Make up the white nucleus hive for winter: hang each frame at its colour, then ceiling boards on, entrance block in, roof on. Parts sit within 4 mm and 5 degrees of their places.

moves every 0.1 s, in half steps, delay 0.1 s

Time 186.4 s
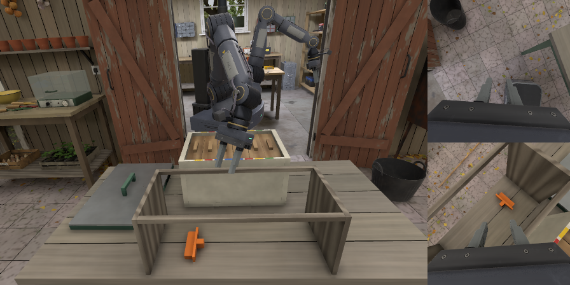C526 R503603400466588467431500572046e507502480 L659583614522597486447500415028e579487636

R462512474497538504500 L508498520
R460514474497538504500
R460516476497538505500
R462518476497538505500
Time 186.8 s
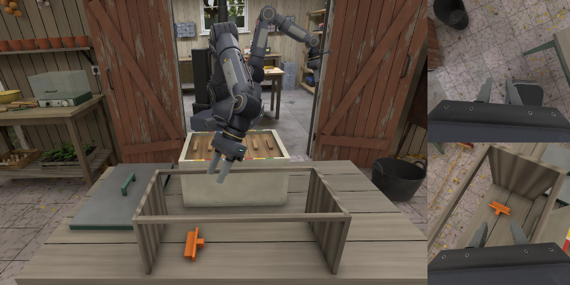C526 R496605395457587476451500587046e510509472 L661582618522597487447500415028e580487636

R462526476497538505500
R462538476499540504500
R464556476499538504500
R464574476499536504500
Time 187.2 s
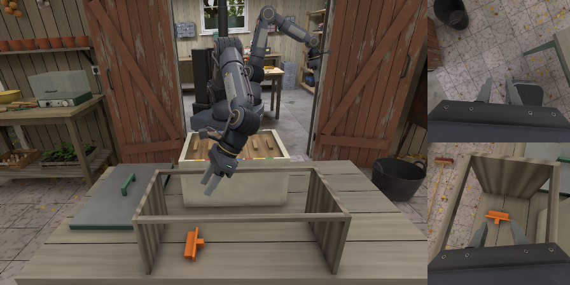C526 R488612389448585490480499598046e513521463 L661582618522597487447500415028e580487636

R471594482499530504500
R478604487499524504500
R485604493497514504500
R491592496498508502500
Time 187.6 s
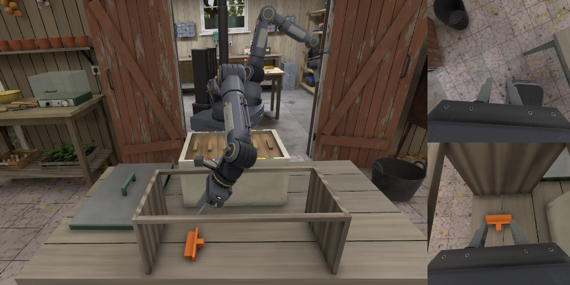C526 R483632385444583501500499600046e514542453 L660582618522597487447500415028e580487636

R496568499
R498542500
R500516500
hold
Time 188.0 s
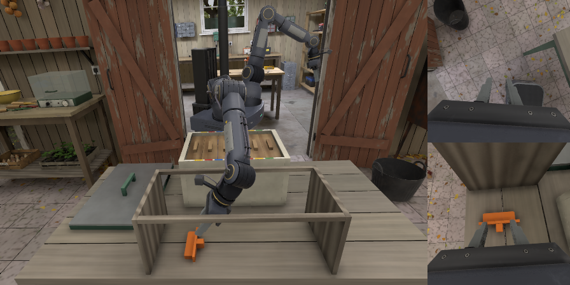C526 R482645384444583502503500600046e514555450 L660582618522597487447500415028e580487636

hold
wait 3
R502496502
L499500504
hold
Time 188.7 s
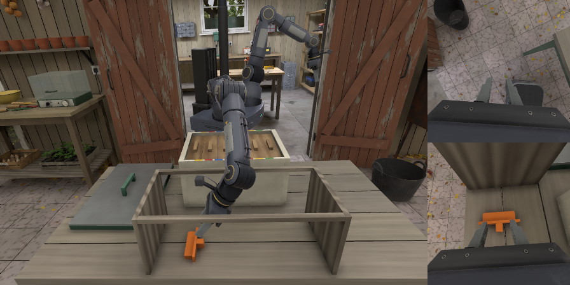C526 R482645384444583501502500600046e514555450 L660582618522597487447500415028e580487636

hold
hold
R500508500
R502522500
R504544501500502500500
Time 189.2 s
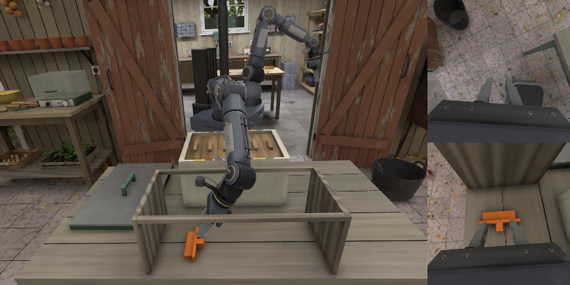C526 R482646384444583501502500600046e514556450 L661582618522597487447500415028e580487636

R506558501500502500487
R500562500
R494552501
R491540502
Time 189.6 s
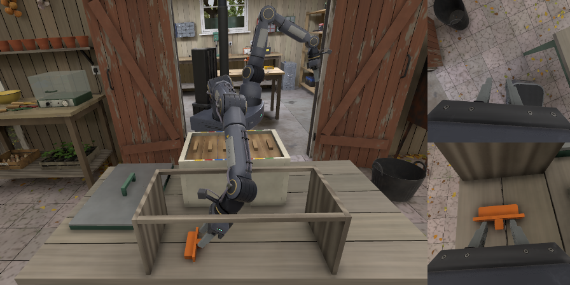C526 R483658384444583502503500600046e515567449 L661582618522597487447500415028e580487636

R491524502
R493512503
hold
hold
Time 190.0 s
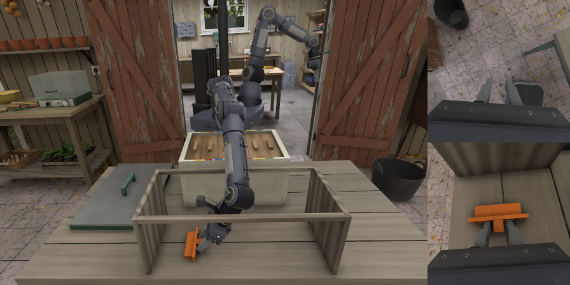C526 R481663384444583502503500600033e513573449 L661582618522597487447500415028e580487636

R500498502500500500467
hold
hold
R500498502
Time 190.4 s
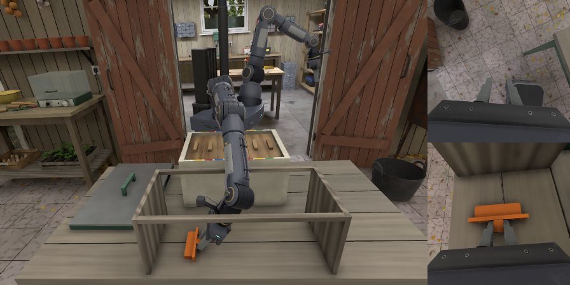C526 R481663384444583502503500600019e513573449 L661582618522597487447500415028e580487636

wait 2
R500484502
R500468502
R500438500498500500500
R500414502e498422500
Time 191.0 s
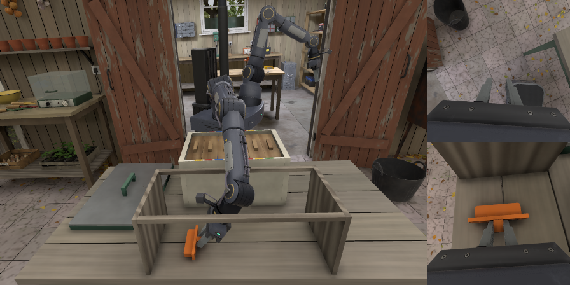C526 R481659384444583502503500600019e514570449 L661582618522597487447500415028e580487636

R500392502e494408507 Le499500496
R499384504
R500380502
R497380504
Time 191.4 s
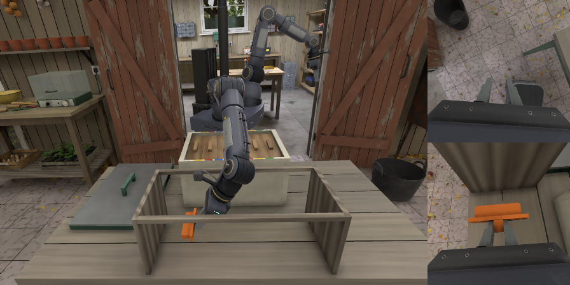C526 R482637384444583501503501600019e513552451 L661582618522597487447500415028e580487636

R500382502
R500382502
R500388502
R500400502
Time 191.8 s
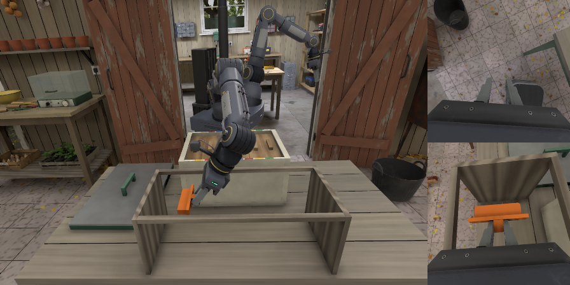C526 R482614384444583501503500600019e513537455 L661582618522597487447500415028e580487635

R497428504
R500452502
R500478502
hold
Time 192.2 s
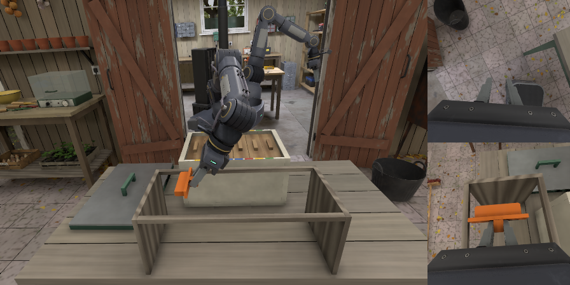C526 R482600384444583502503500600019e512530458 L661582618522597487447500415028e580487635

hold
hold
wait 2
B498499498
B491496492
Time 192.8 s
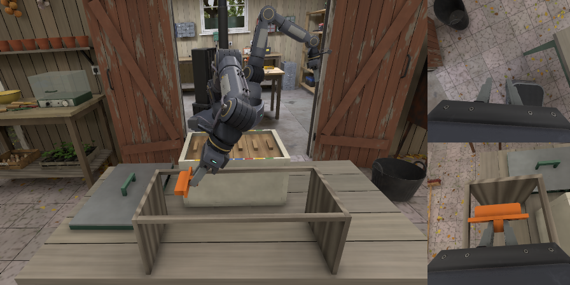C526 R481600384444583502503500600019e512530458 L661582618522597487447500415028e580487635

B481491482
B470485471
R491498502 B461481462
B453478455
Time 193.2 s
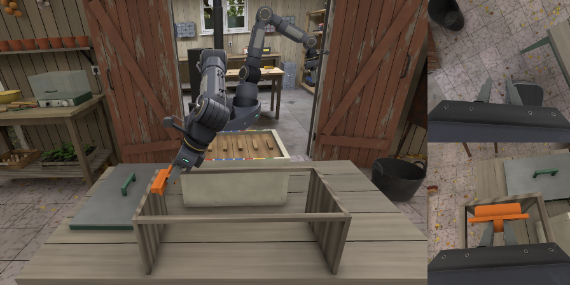C526 R465600387444583504508500600019e499529459 L655583612521597485444500417028e574487634

B446475448
B442473443
R502498502 B437472439
B435471437
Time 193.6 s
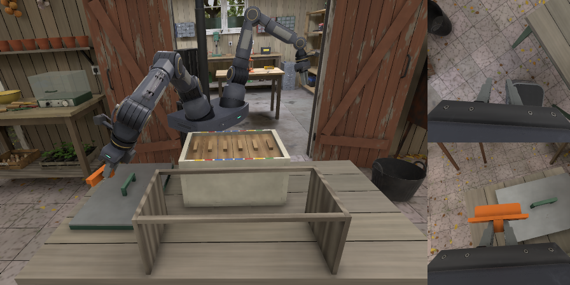C526 R406600402446583514524500597019e458530467 L631583593518597482431500428028e558487629

B437472439
B439472440
B442474443
B448476450
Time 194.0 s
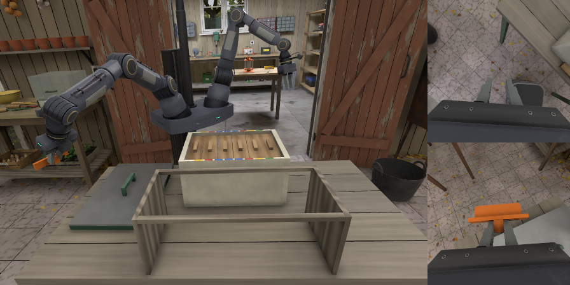C526 R348600429449583523541500591019e410530484 L602582579515597480419500441028e537487625

B454479456
B462482463
B472486472
B483491483
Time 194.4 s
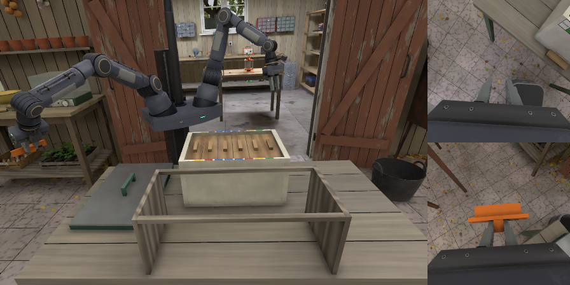C526 R315600451452583528550500586019e377530502 L583582572513597478413500450028e521487625

hold
hold
R506498501 B500500500
R511500508500496500500
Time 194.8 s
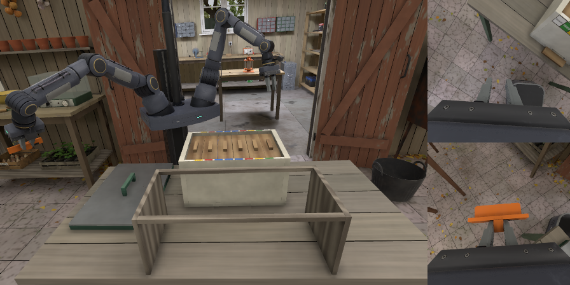C526 R307600458452583529553500585019e370529507 L579583570512597478412500453028e518487626

R523500515500490500500
R554496523500480500500
R582494529500472500500
R603496537500466500500
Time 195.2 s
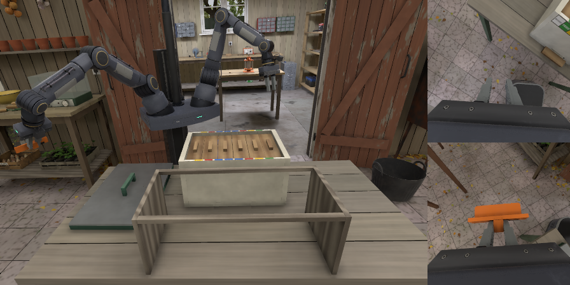C526 R313600461450583525545500590019e373523510 L578582570512597478412500453028e517487626

R608498540500464500500
R610498543500464498500
R610498541500464498500
R610500541502464498500e519452555
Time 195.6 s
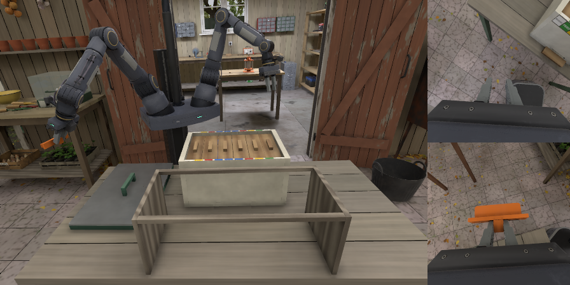C526 R335600469445583511520501598019e382505521 L578582571512597478412500453028e518487626

R612500541502464500500e514460552
R610500541500464500500
R612500541500462500500
R614500542500462498500
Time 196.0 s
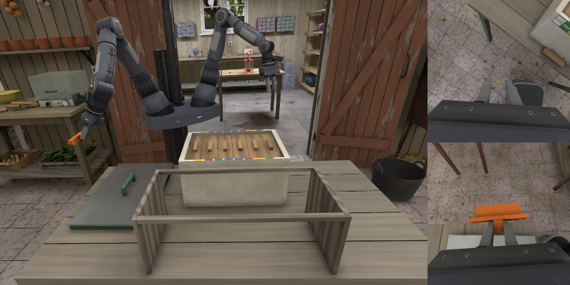C526 R358600477444583496494501600019e386496532 L578582571512597478412500453028e518487626

R612498541502464500500
R610498539502464500500
R614500540500462500500
R612500539500464498500
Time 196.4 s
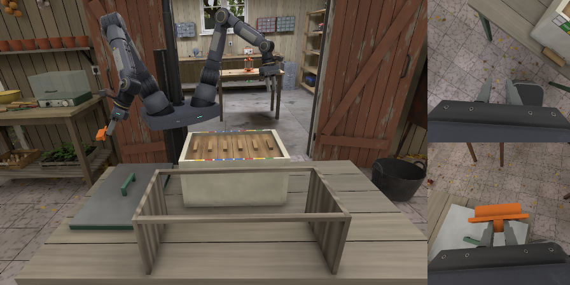C526 R382600485447583482467500595019e388492540 L578583571512597478412500453028e518487626

R612500541500462498500
R614500542502462500500
R612500539500462500500
R614500540500464500500
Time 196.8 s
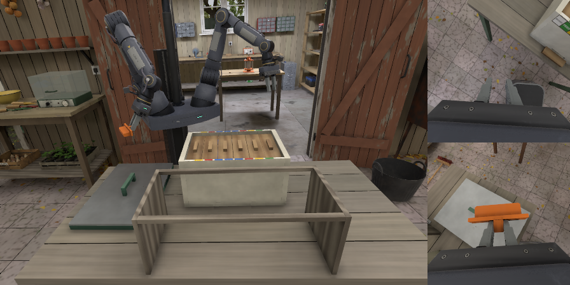C526 R405600493453583468444500583019e393490542 L578582571512597477412500453028e518487626

R614500542500462498500
R612500539502464498500
R614498540500462500500
R618498540500462500500
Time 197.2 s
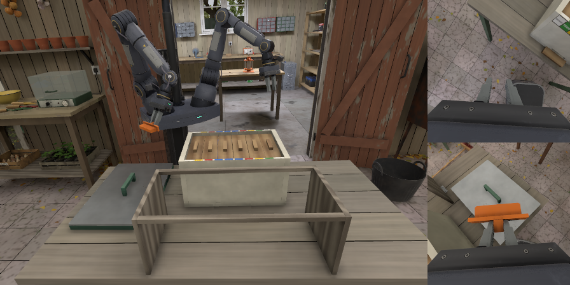C526 R428600501464583457424500565019e401490541 L578582571512597477412500453028e518487626

R616500542500462500500
R612500541500464498500e557510491
R614500542500462498500
R612504539500464500500
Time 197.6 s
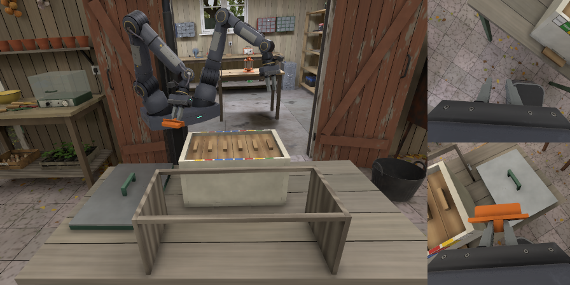C526 R453600510476583449409500542019e414492539 L579583571512597477412500453028e518487626

R614510540500464500500
R615522538500466500500
R612534533500470498500
R603550525500476498500
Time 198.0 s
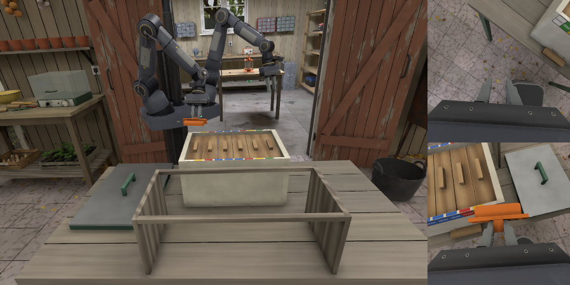C526 R476603517489583445402499519019e429496539 L579583571512597477412500453028e518487626

R598564518500478498500e591556492
R587576512500484498500e591566492
R578588506500488498500e591574494
R567594499e586580497
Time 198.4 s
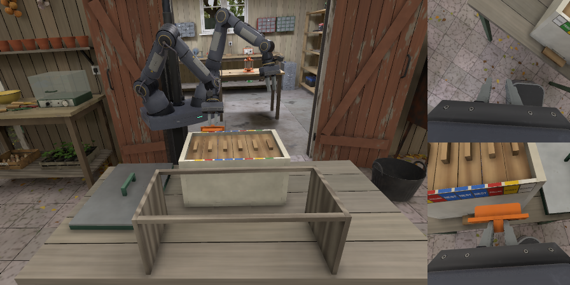C526 R496617521497583444400500506019e448507538 L579583571512597477412500453028e518487626

R560600496e578586498
R557602493e571592500
R555602493e565594503
R548594485e553592501
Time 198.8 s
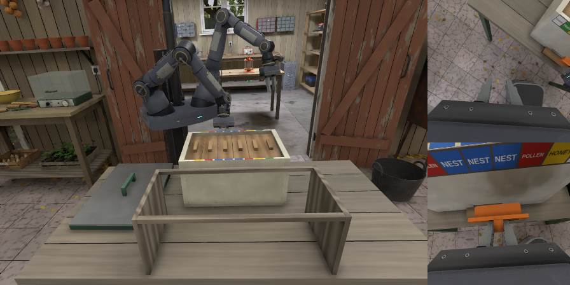C526 R510638520498583444400500504019e465524538 L579583571512597477412500453028e518487626

R541586480e541586498
R528562475
R513536478
R503516484
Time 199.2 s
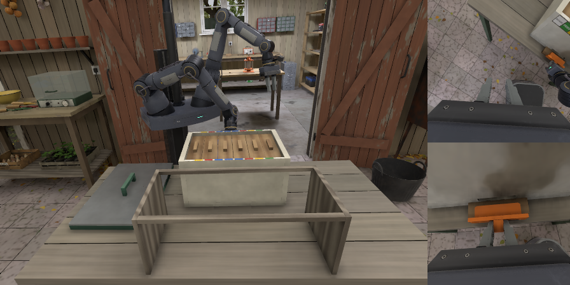C526 R517653517498583444400500504019e474541538 L579583571512597477412500453028e517487626

hold
hold
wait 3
R494498501
hold
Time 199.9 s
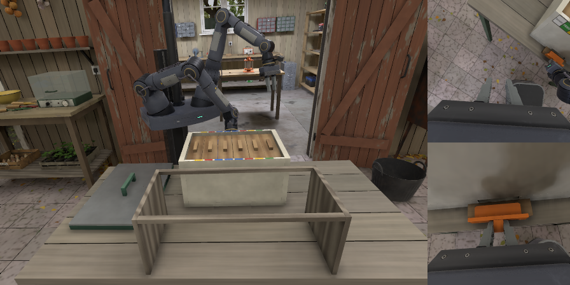C526 R518655515498583444400500504019e474543538 L579583571512597477412500453028e517487626

hold
R498498500
hold
R498500500
R497504495
R496510491502500500500
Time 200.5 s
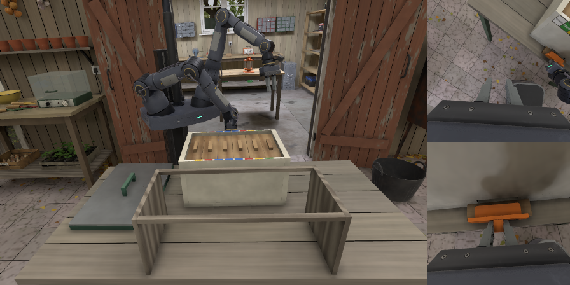C526 R517655515498583444400500504019e474543538 L579583571512597477412500453028e517487626

R495510487504500501500
R495508485
R497504483
R499502485
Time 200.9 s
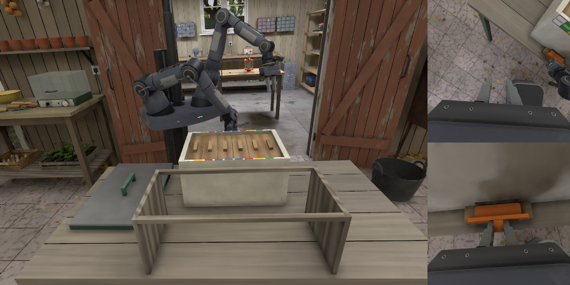C526 R517657513497584445400500504019e473544535 L579583571512597477412500453028e517487626

R497500483
R496500481
R495500476498500500500
R497500475496500499500
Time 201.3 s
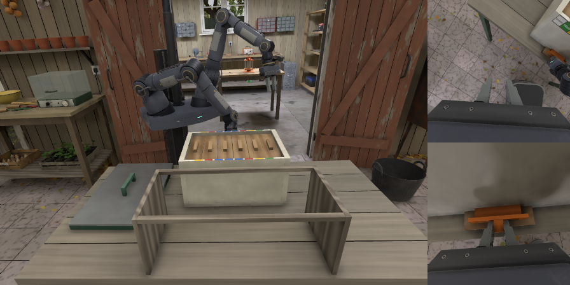C526 R517658510498584445400500504019e473545534 L579583571512597477412500453028e517487626

R498500479
R497500483498500500500
R496498489
R498498491
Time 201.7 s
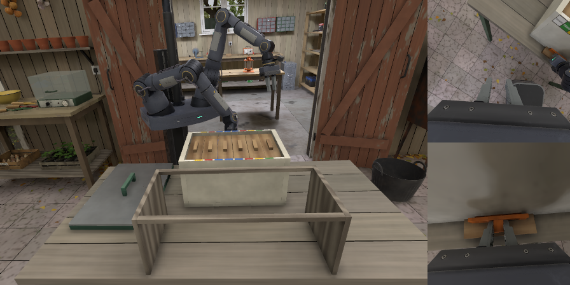C526 R517658505498583444400500504019e472546533 L579583571512597477412500453028e517487626

hold
hold
hold
R498498500500500500500
hold
hold
hold
R498498502
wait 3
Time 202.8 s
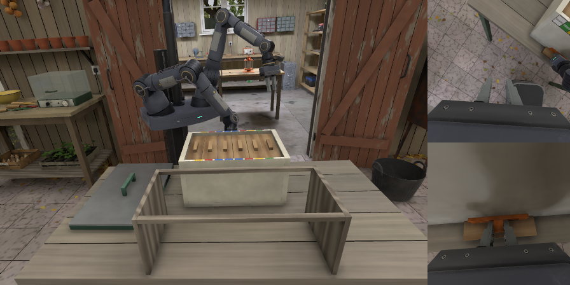C526 R517658504498583444400499503019e472546532 L579583571512597477412500453028e517487626

R498498500500500500517
hold
hold
hold
R498496502
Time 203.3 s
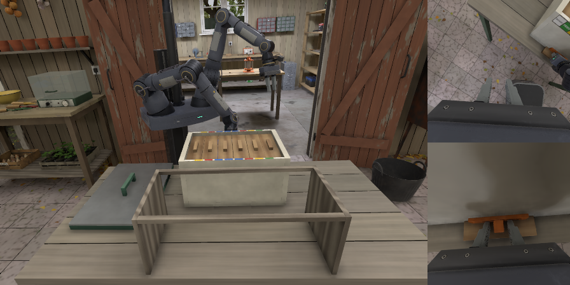C526 R517658504498583444400499503036e472546532 L579583571512597477412500453028e517487626

R498488508
R499474516
R501446527
R501420533498500500500
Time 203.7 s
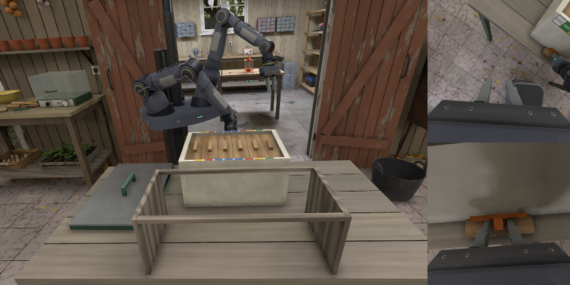C526 R517656505498583444400499503036e472544533 L579583571512597477412500453028e517487626

R499400526
R497388516
R499380506e454426497
R497382504
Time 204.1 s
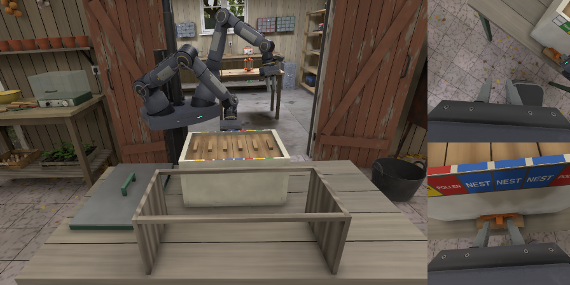C526 R517634511498582443400500503036e467529536 L579583571512597477412500453028e517487626

R498380500
R496384497
R494384491
R484392487502500500510
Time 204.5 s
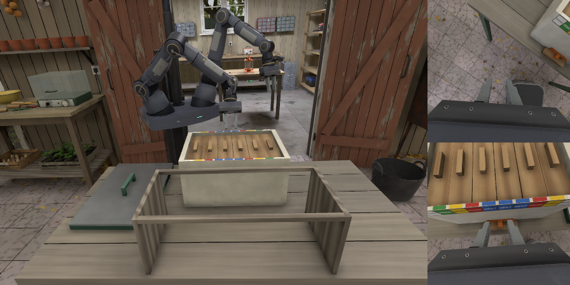C526 R517610510498583444400500503036e457515536 L579583571512597477412500453028e518487626

R463418480504500499500e439460488
R440450475504502499500e433466480
R413478468506502499500
R399500465510500500500
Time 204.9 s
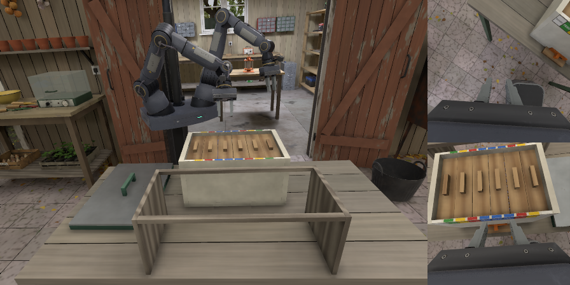C526 R508595506498584446400500504046e444506535 L579583571512597477412500453028e517487626

R388512461510500500500
R385516462510502500500
R387516463510502500500
R389514463510502500500
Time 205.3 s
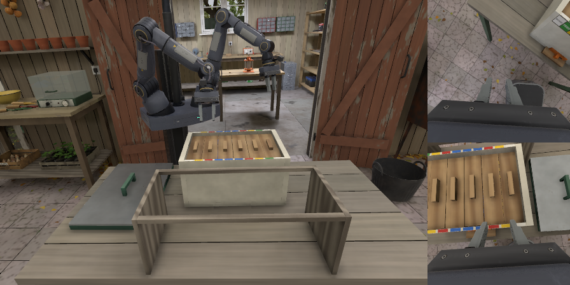C526 R486597498498588452400500504046e426500531 L579583571512597477412500453028e518487626

R389514463510500500500
R389514463510500500500e417490495
R389514463510502500500e421494498
R389514463510502500500
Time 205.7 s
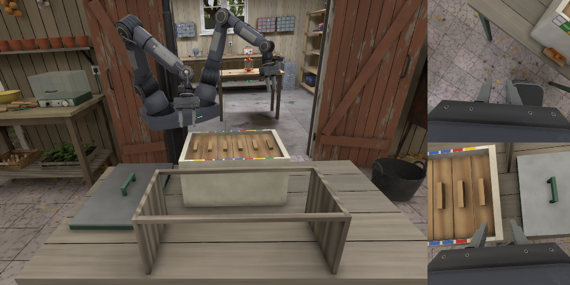C526 R467600491498591458400500504046e409497530 L579583571512597477412500453028e518487626

R387516463510500500500
R389516463510500500500
R389516463511502498500
R389516465511502498500
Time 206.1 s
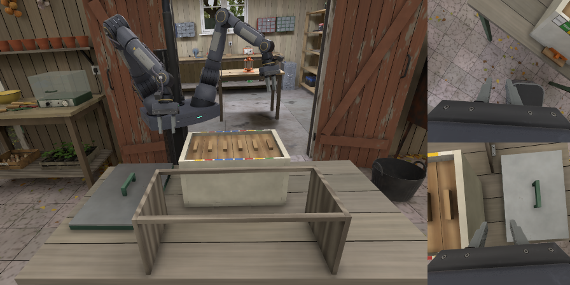C526 R444603483498593464400500504046e395495532 L578583571512597477412500453028e518487626

R389522465510500500500
R393528466510500500500
R397540467510500500500
R400552469510500500500
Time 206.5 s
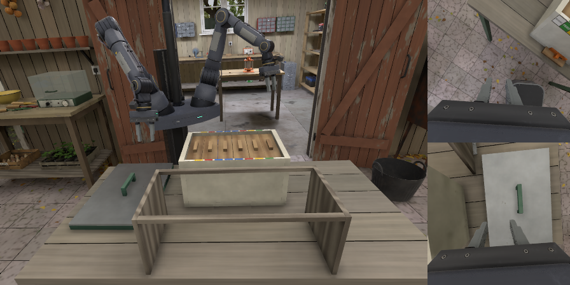C526 R420609475499596473400500505046e385497533 L578582571512597477412500453028e518487626

R411568476508500500500
R426580483506500499500e475544450
R447588491504500501500e485550444
R466588497
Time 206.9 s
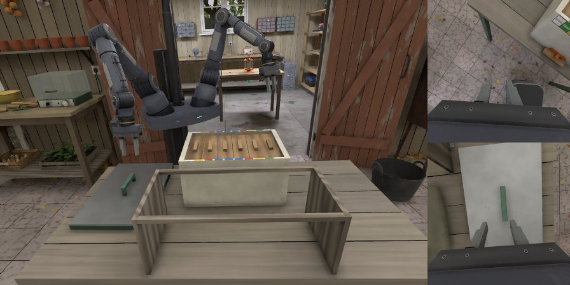C526 R402624470499598479400500505046e379503525 L578582571512597477412500453028e518487626

R485564501
R495540503500500500500
R500516502
hold
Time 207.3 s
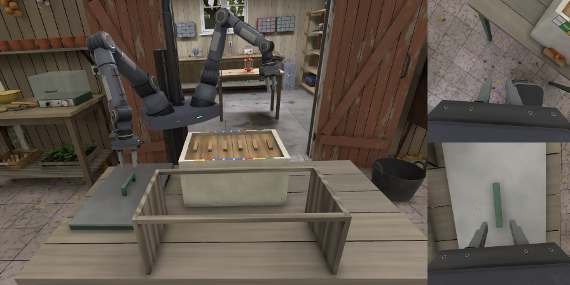C526 R399636469499598479400500505046e380511517 L578582571512597477412500453028e518487626

hold
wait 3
R501498504
hold
hold
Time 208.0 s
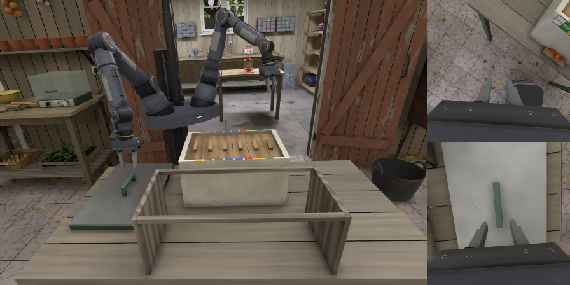C526 R400636470499598479400500505046e380511516 L578582571512597477412500453028e518487626

R500500500
R499508494
R497520483
R496538469
R497552456500502500486
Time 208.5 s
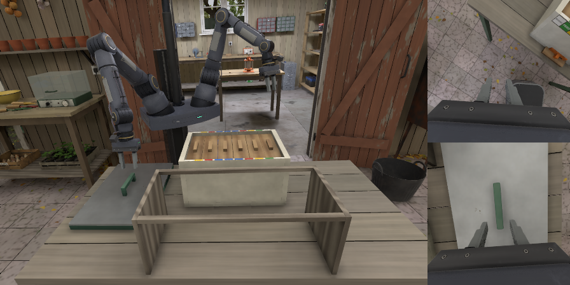C526 R400638468499598479400500505046e380513514 L578582571512597477412500453028e518487626

R496558458
R496556469
R497544483
R499528494
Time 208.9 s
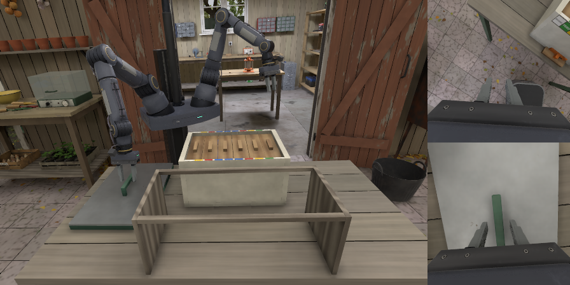C526 R399650460499598480400500506046e382524506 L578582570512597477412500453028e518487626

R500512498
R500504500
hold
R500498502500500500468
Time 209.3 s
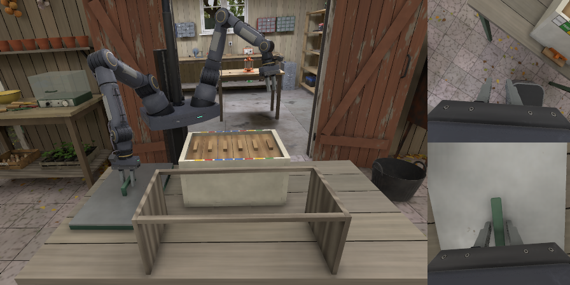C526 R399654459499598479400500506032e383527503 L578582571512597477412500453028e518487626

hold
hold
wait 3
R500484502
R500466502
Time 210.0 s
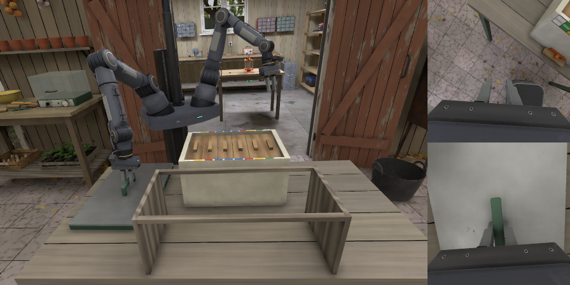C526 R399654459499598479400500506018e383527503 L578582571512597477412500453028e517487626

R500432500
R500402500e470442549
R500376500
R500370500
